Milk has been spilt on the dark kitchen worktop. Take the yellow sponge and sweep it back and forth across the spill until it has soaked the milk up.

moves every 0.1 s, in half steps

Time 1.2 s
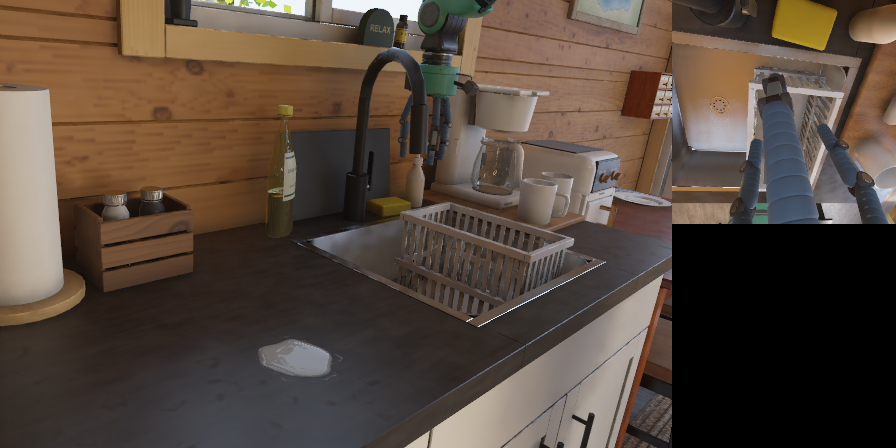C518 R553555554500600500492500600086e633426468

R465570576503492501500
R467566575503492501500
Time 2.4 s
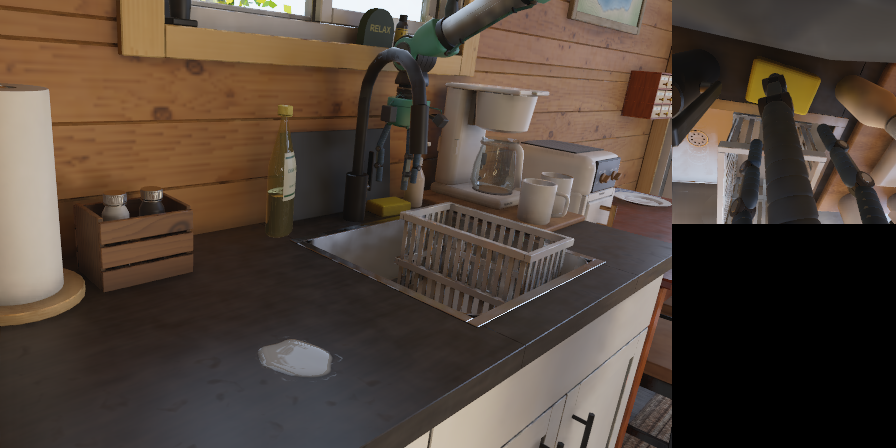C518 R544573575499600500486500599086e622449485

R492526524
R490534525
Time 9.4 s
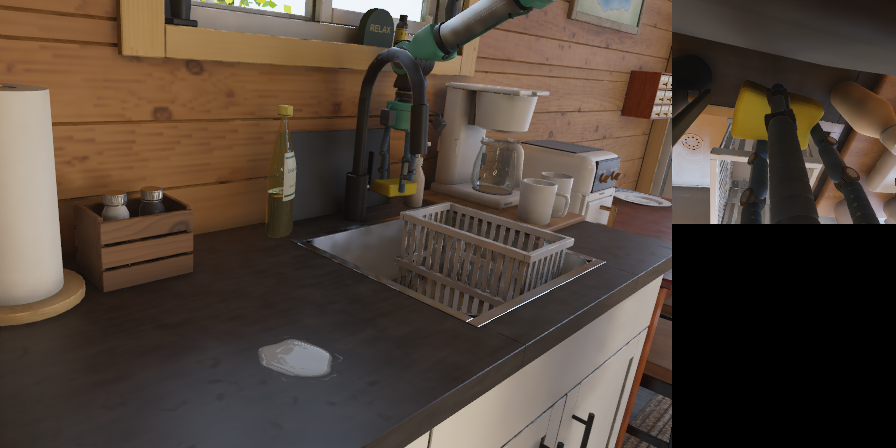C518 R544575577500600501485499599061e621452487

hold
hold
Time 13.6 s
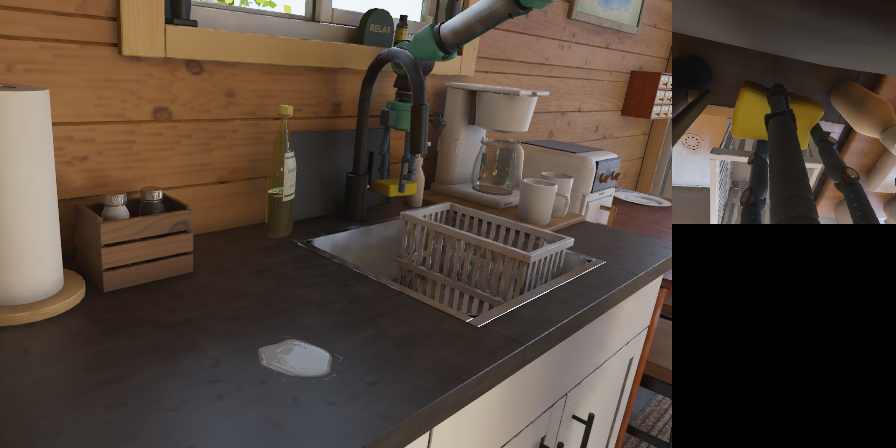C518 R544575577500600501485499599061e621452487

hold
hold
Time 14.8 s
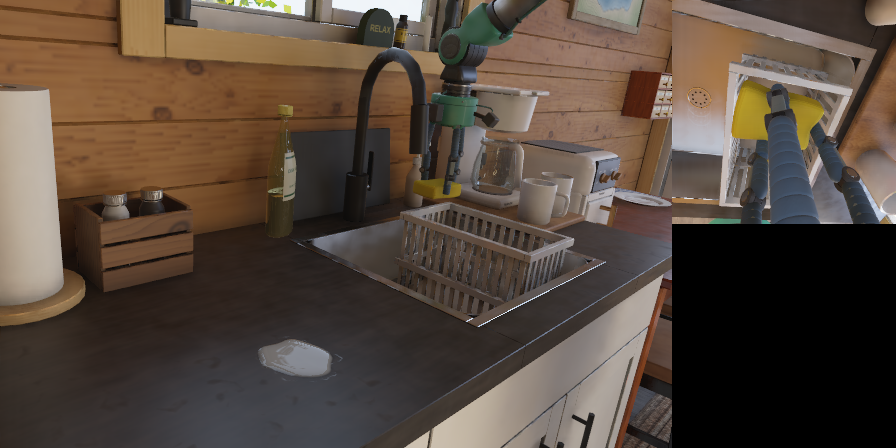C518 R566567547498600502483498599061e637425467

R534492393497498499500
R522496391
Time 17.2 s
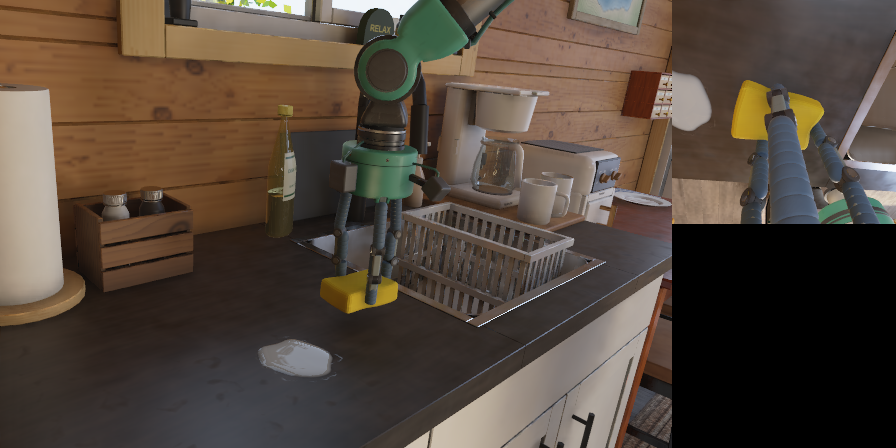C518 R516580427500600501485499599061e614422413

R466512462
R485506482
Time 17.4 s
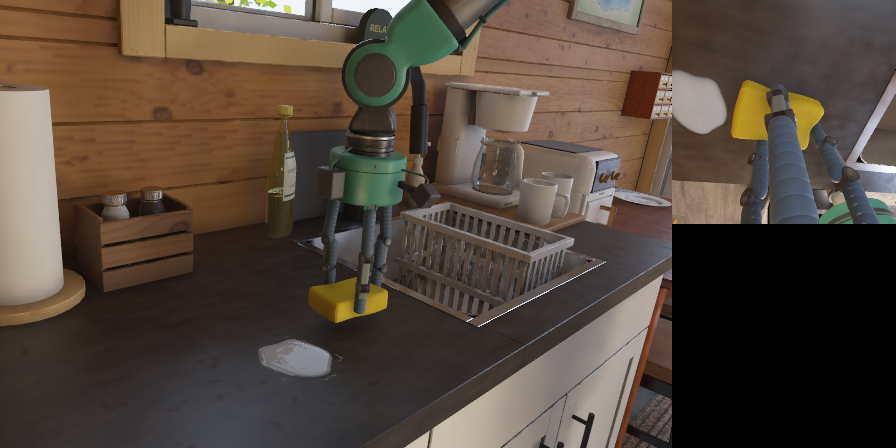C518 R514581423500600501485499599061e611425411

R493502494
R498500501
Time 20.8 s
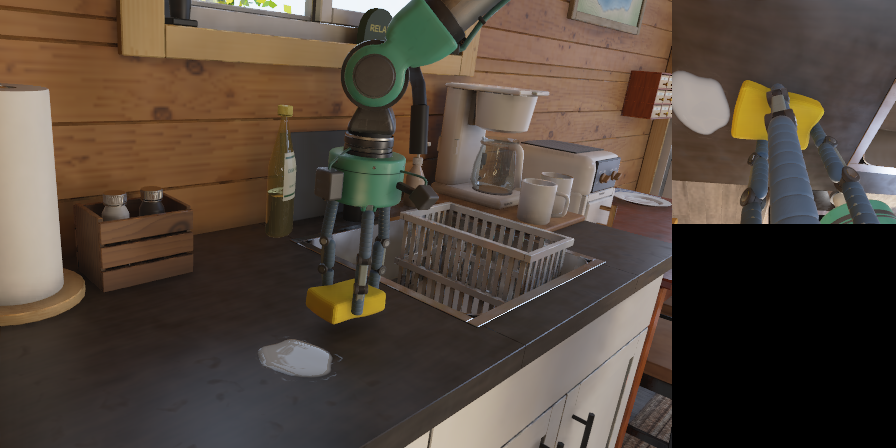C518 R513581423499600501485499599061e610425411

hold
hold
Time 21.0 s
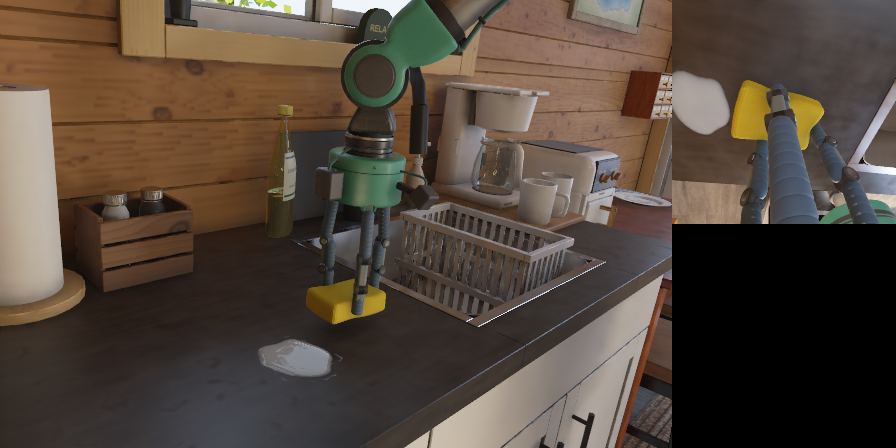C518 R513581423499600501485499599061e610425411

hold
hold
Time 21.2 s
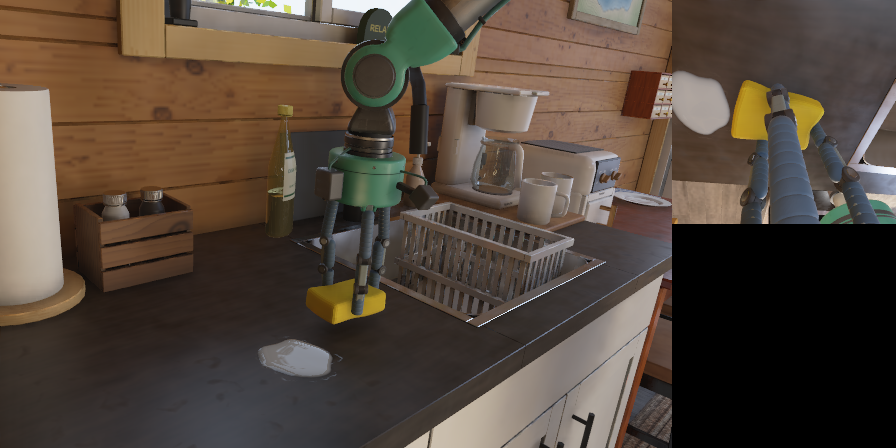C518 R513581423499600501485499599061e610425411

hold
hold
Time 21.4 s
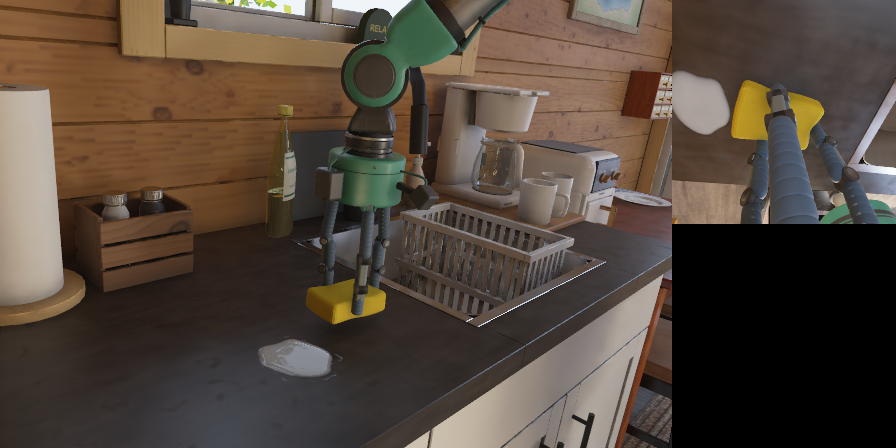C518 R513581423499600501485499599061e610425411

hold
hold
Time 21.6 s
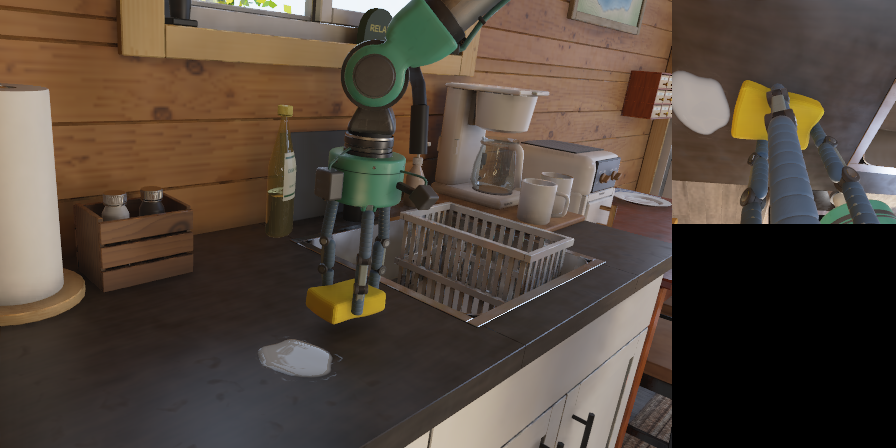C518 R513581423499600501485499599061e610425411

hold
hold
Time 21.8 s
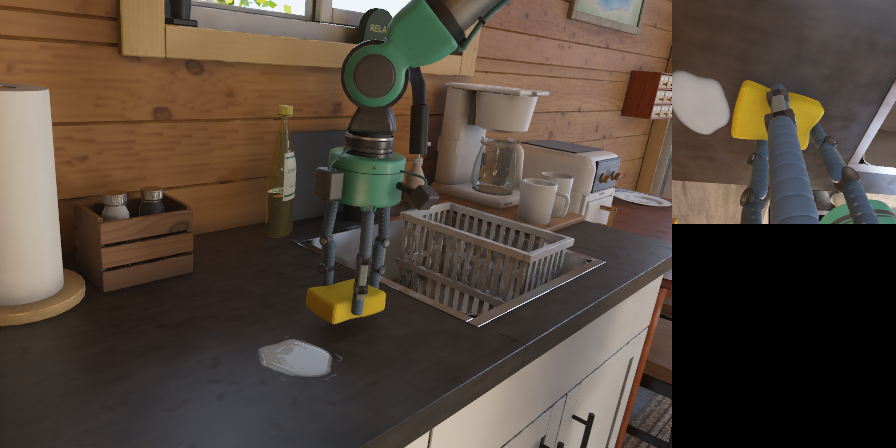C518 R513581423499600501485499599061e610425411

hold
hold
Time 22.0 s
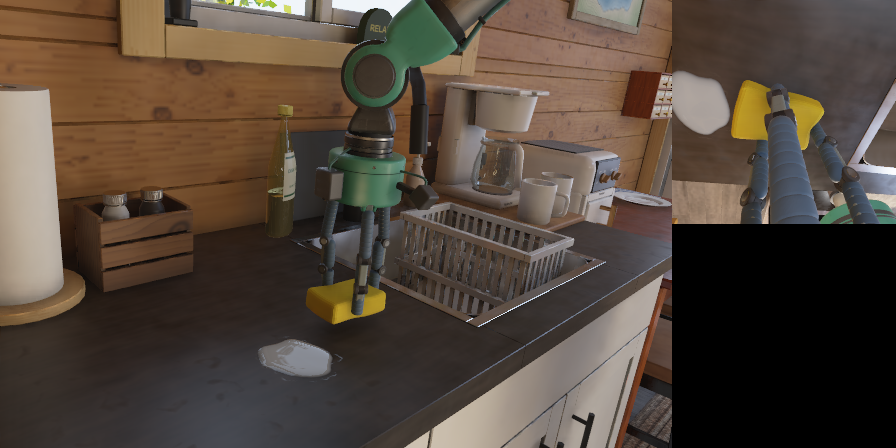C518 R513581423499600501485499599061e610425411

hold
hold
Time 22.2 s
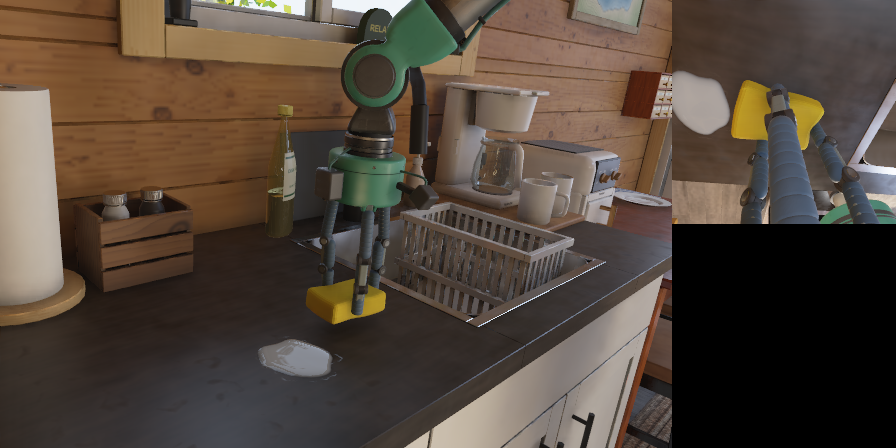C518 R513581423499600501485499599061e610425411

hold
hold
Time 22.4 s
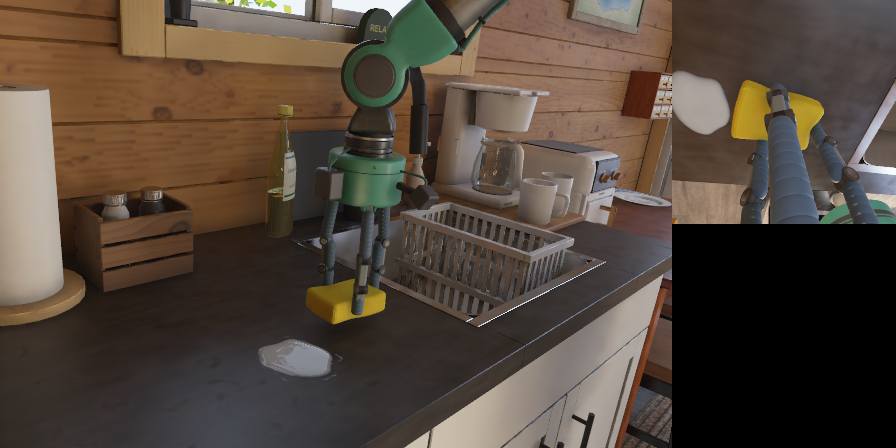C518 R513581423499600501485499599061e610425411

hold
hold
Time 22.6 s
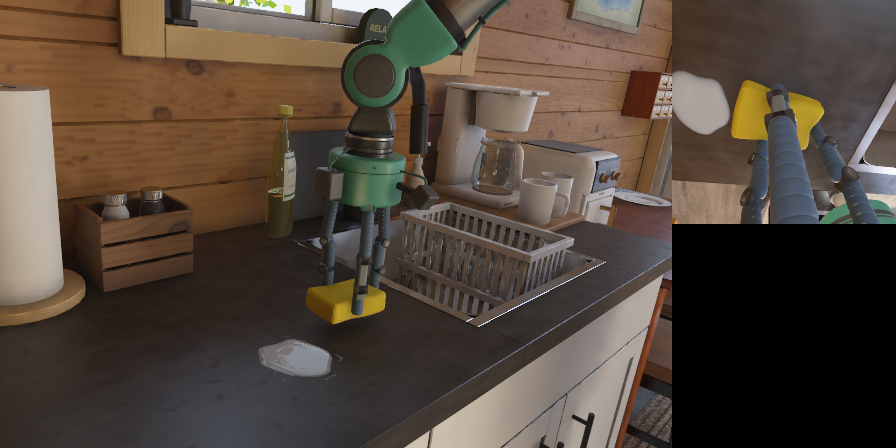C518 R513581423499600501485499599061e610425411

R499500498
R493506494
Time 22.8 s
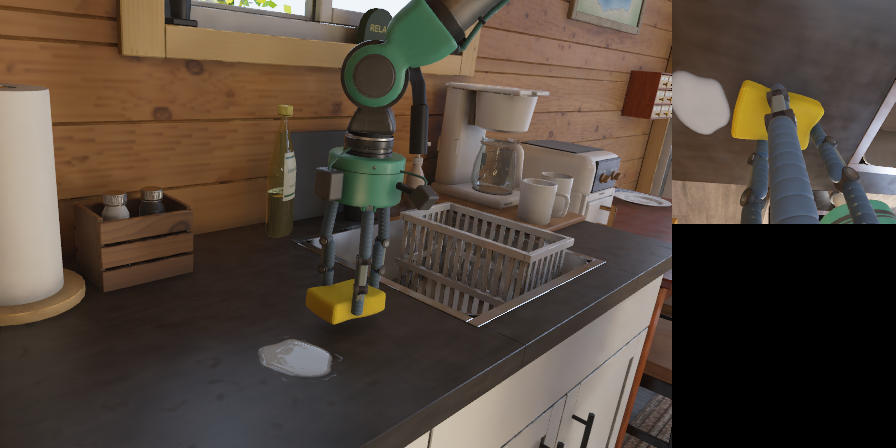C518 R513582423499600501485499599061e610425411

R483514489
R471528479
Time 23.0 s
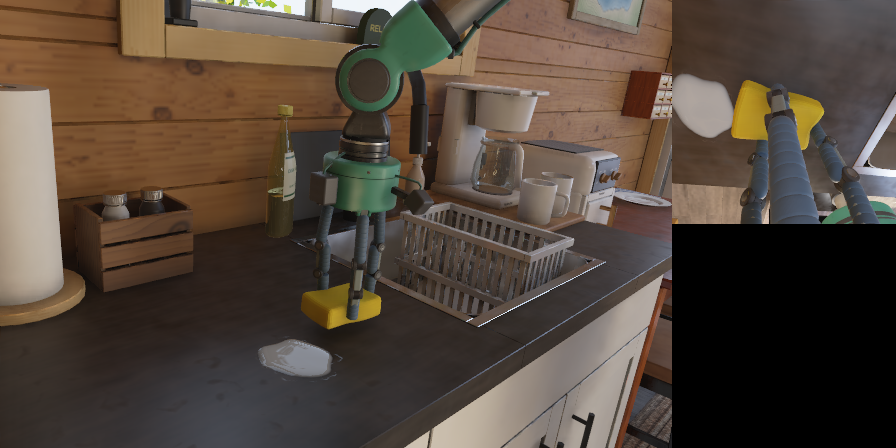C518 R511583422499600501485499599061e609426410

R461536472
R467532474
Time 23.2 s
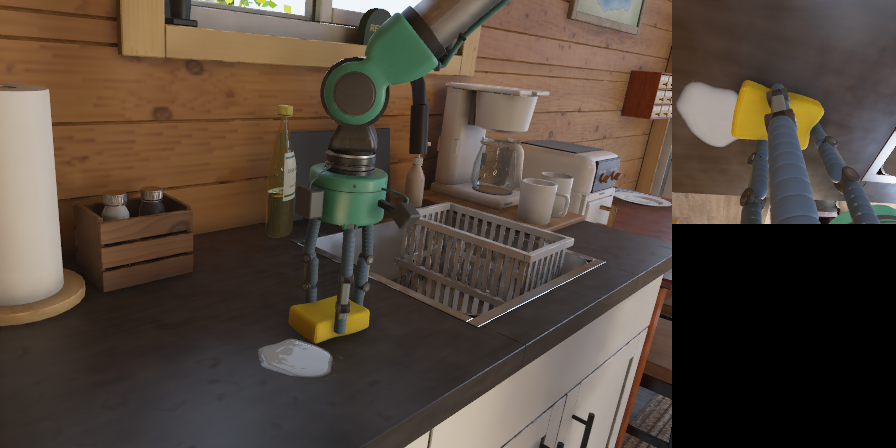C518 R507588418500600501485499599061e605430409

R474520482
R476508481
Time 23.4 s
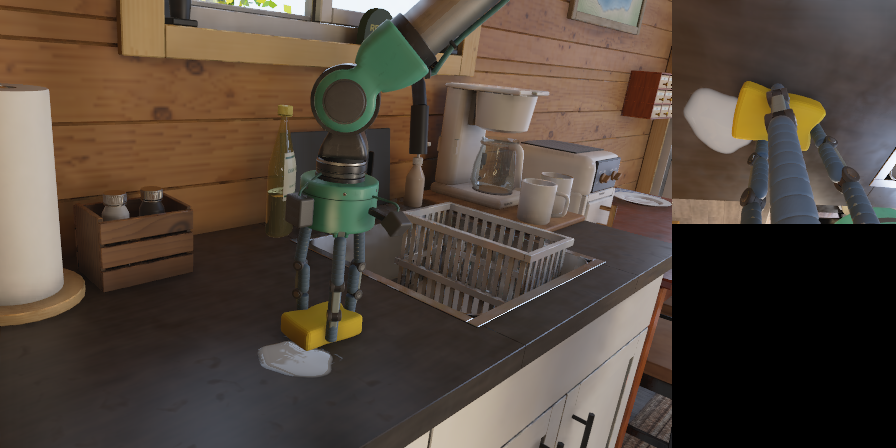C518 R504589417499600501485499599061e602432408

R467504470
R448504449
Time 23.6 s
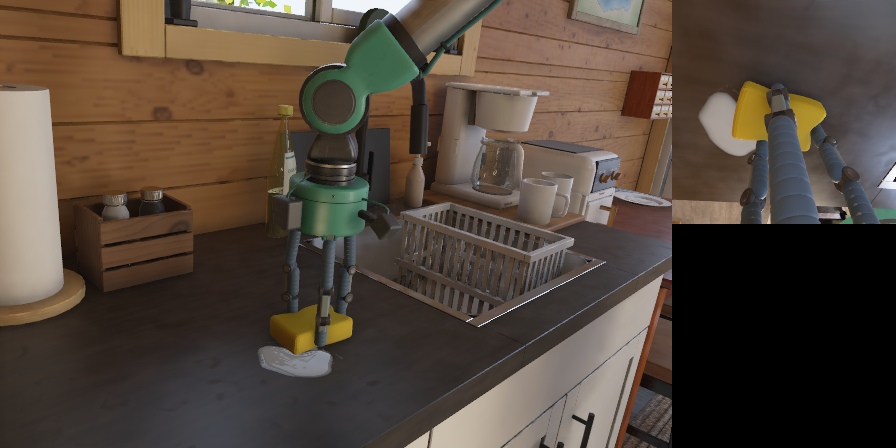C518 R501589413499600501485499599061e600434407

R433502431
R424504420
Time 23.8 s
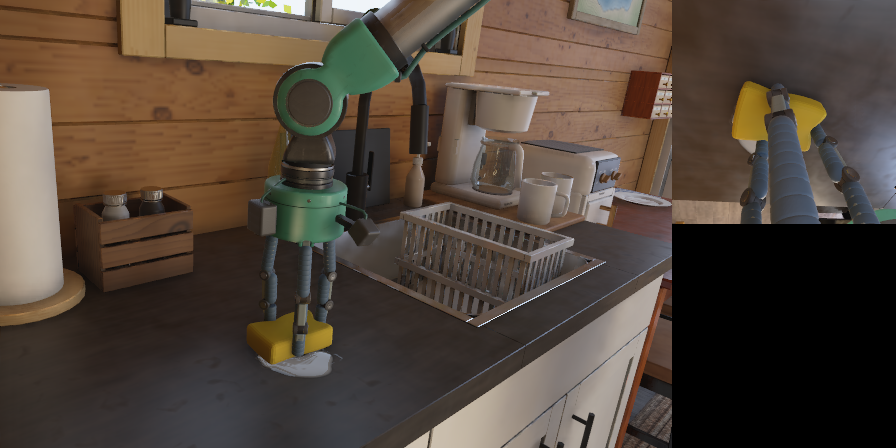C518 R493589406500600501485499599061e596437404

R429502420
R445502435
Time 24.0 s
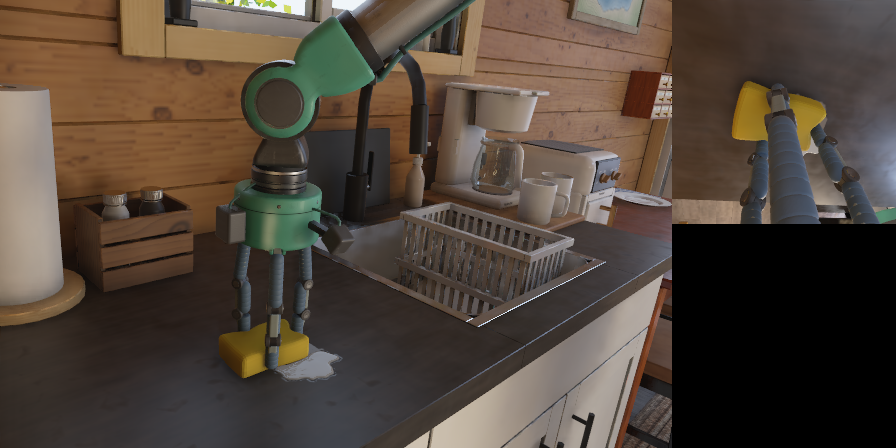C518 R486589398500600501485499599061e592441400

R466502455
R499500487
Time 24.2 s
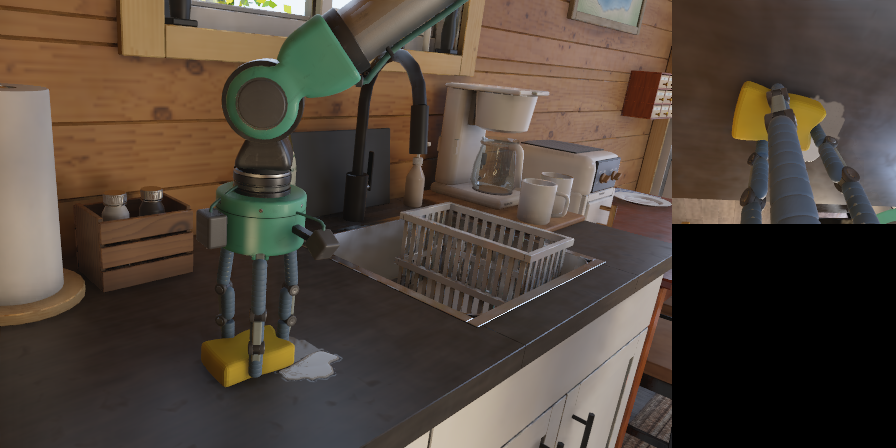C518 R483589394500600501485499599061e589444397

R527502513
R557502542
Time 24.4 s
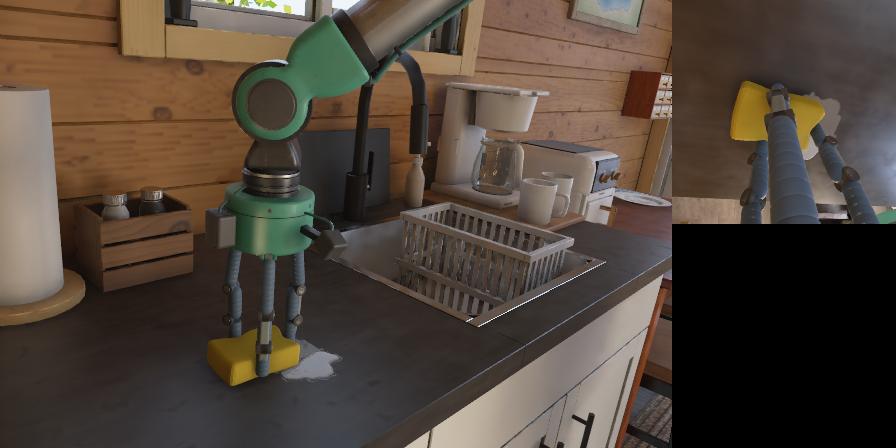C518 R487589396499600501485499599061e591442398

R577502562
R585500572
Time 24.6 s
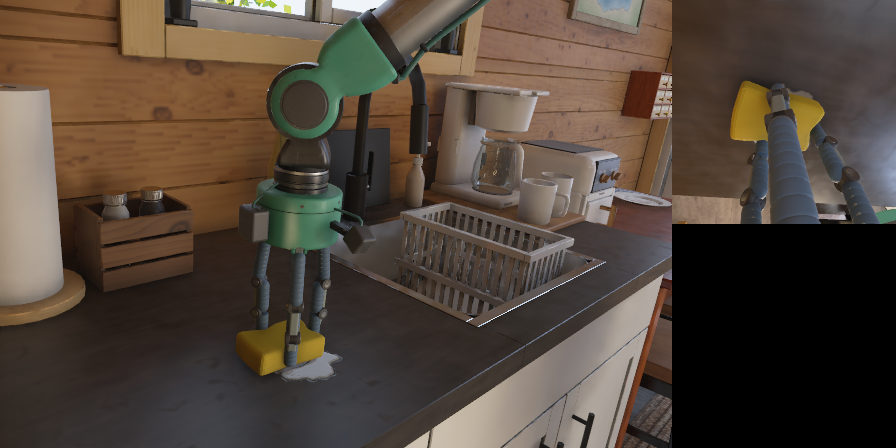C518 R495589404498600500485499599061e595438401

R583500567
R567500552
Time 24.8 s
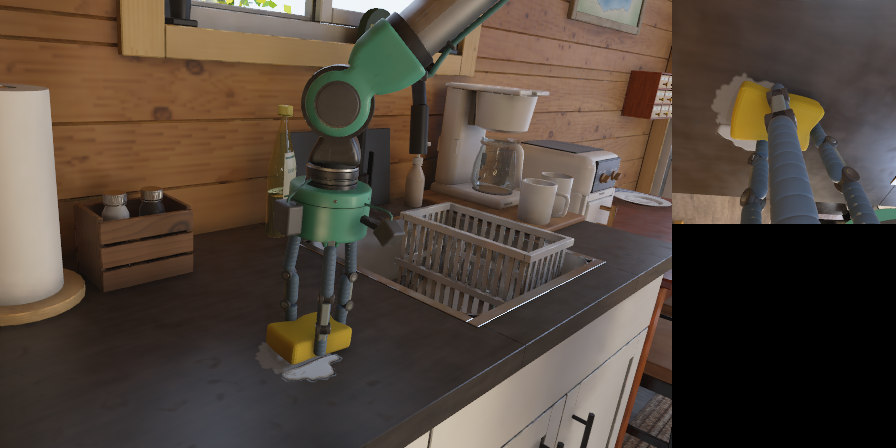C518 R504589410498600500485500599061e601433404

R546502532
R513502501
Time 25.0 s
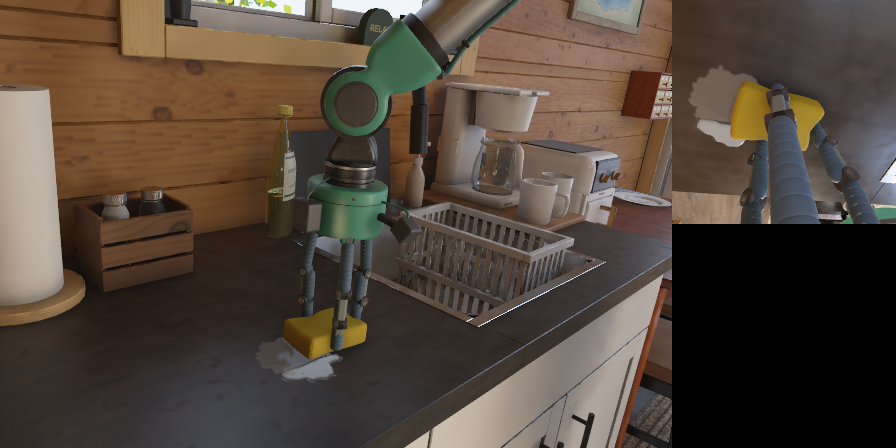C518 R507589413498600500485500599061e604431406

R486502473
R455500444
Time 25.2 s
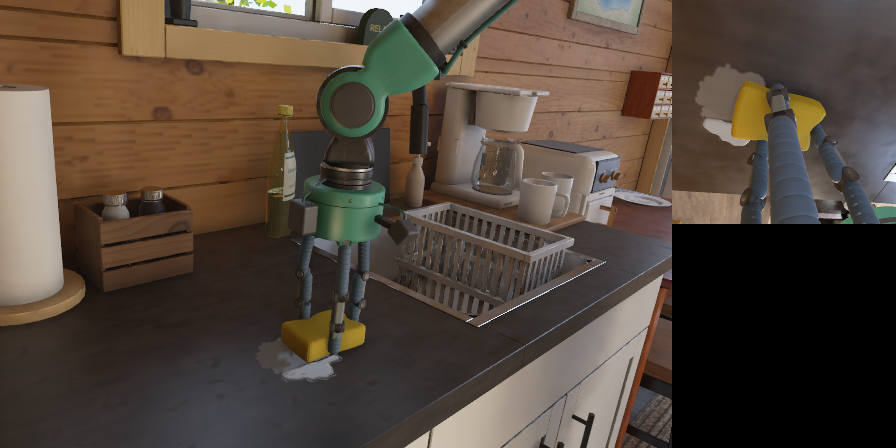C518 R505589409499600500485499599061e603431405

R435502424
R423502416
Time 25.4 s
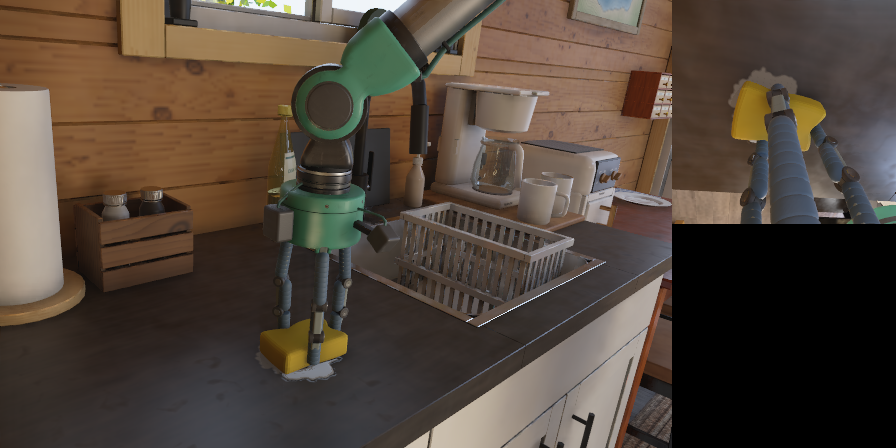C518 R498589401499600501485499599061e599434402

R425502417
R442500432
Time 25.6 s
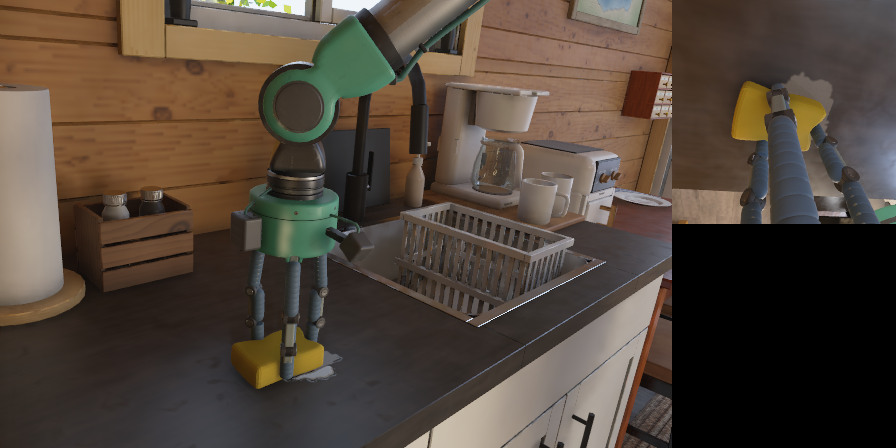C518 R491589393500600501485499599061e595439397

R463502454
R496500484
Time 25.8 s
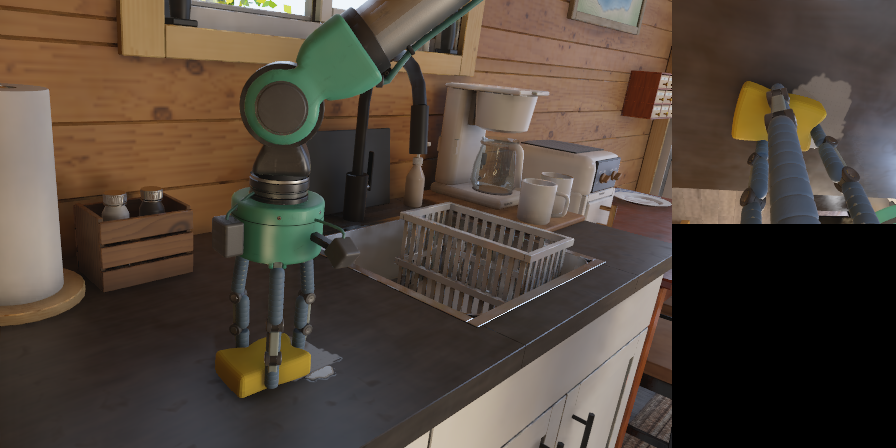C518 R488589390500600501485499599061e592441395

R523500510
R554500539
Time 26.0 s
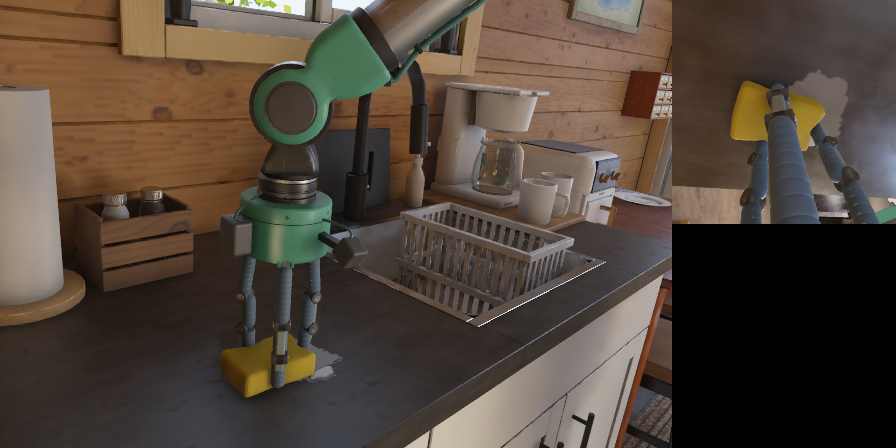C518 R492589392499600501485499599061e594439395

R575502561
R584500568
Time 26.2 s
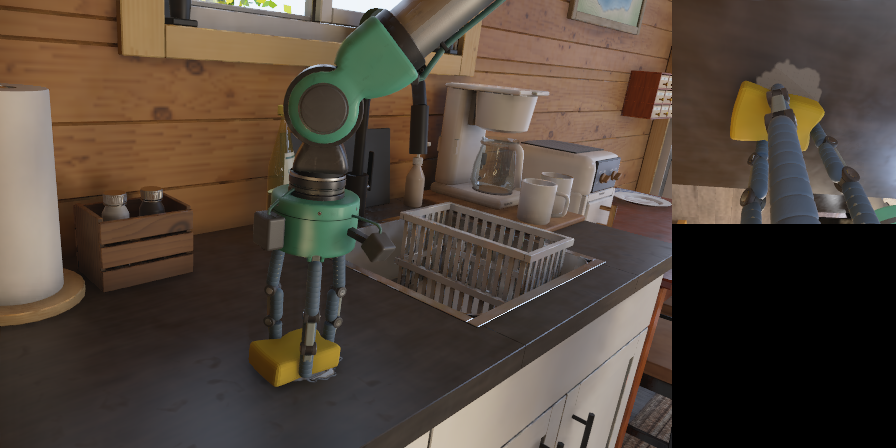C518 R500589399498600500485499599061e598435398

R581500567
R565500552
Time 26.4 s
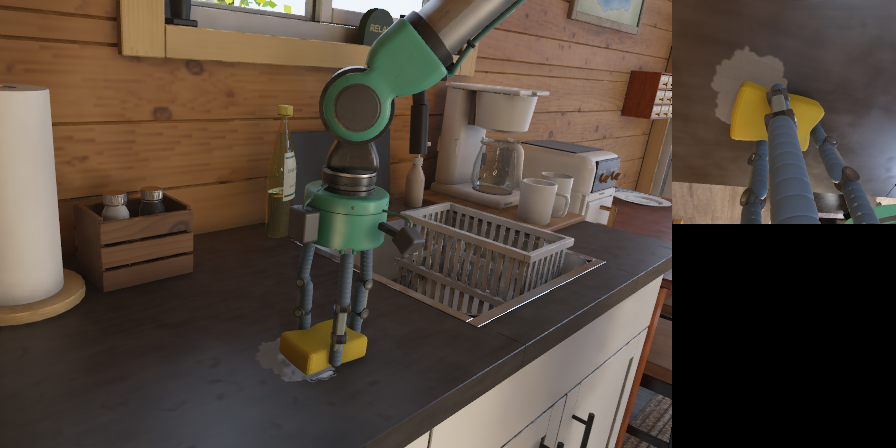C518 R508589405498600500485500599061e604431402

R544502532
R513502501
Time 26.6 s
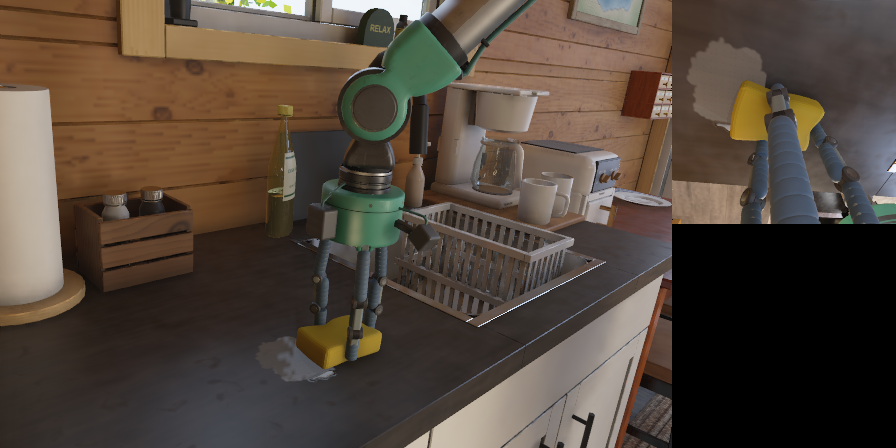C518 R512589408498600500485500599061e607429404

R486500473
R455500444
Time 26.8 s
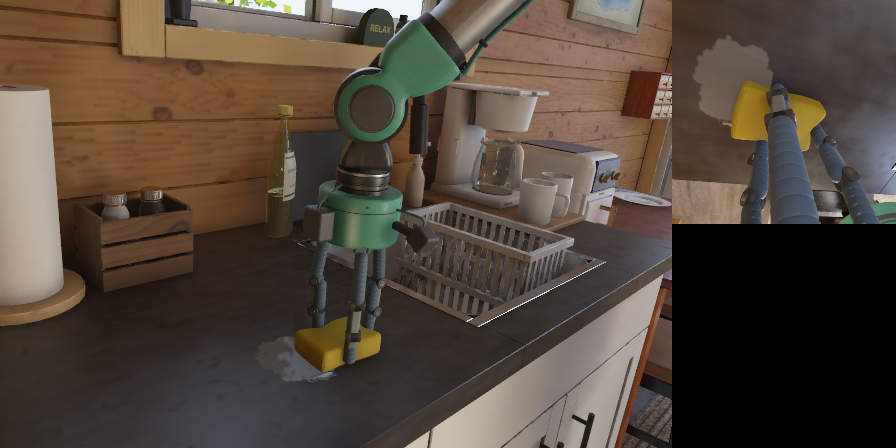C518 R510589404499600500485499599061e606429403

R433500425
R425502415
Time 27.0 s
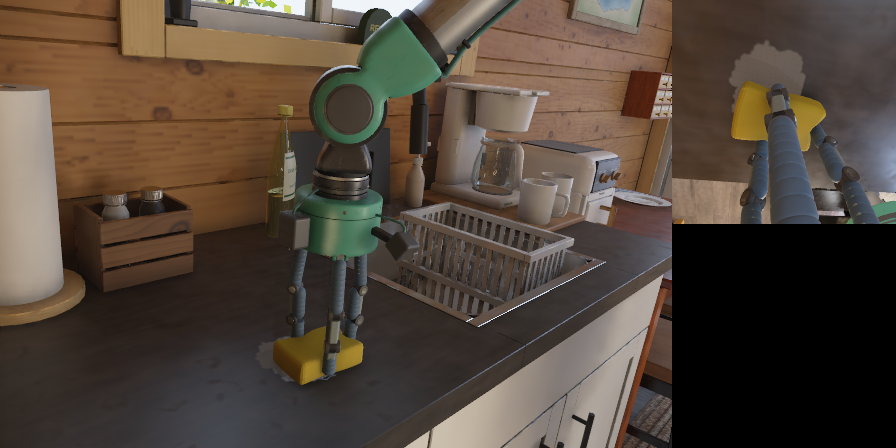C518 R503589396499600501485499599061e602432399

R425502417
R442502432
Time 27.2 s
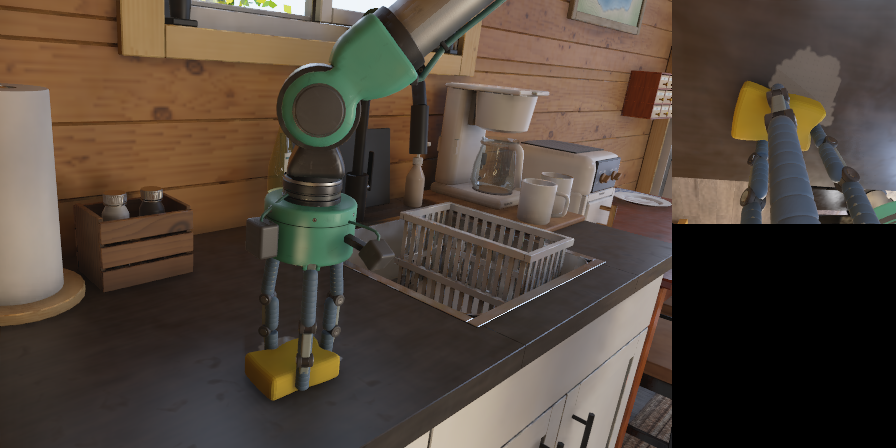C518 R496589388500600501485499599061e598436395

R462502450
R491500476
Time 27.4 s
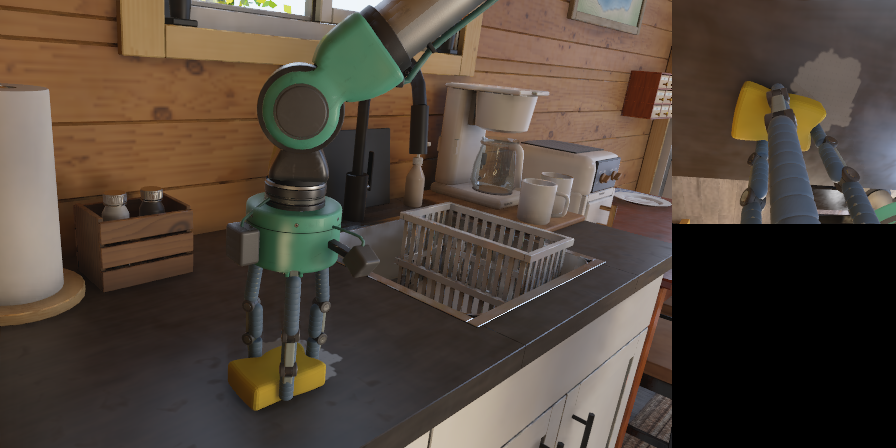C518 R493589384500600501485499599061e595438392

R518500497
R539500524
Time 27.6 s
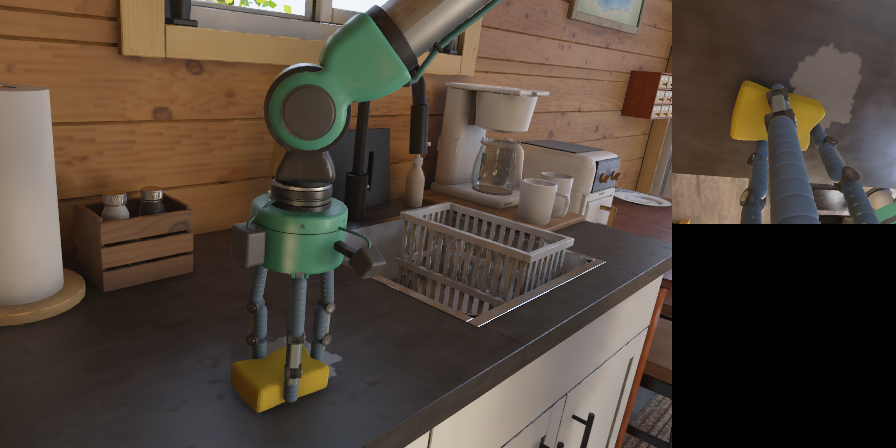C518 R496589385499600501485499599061e596437392

R553500544
R564502561
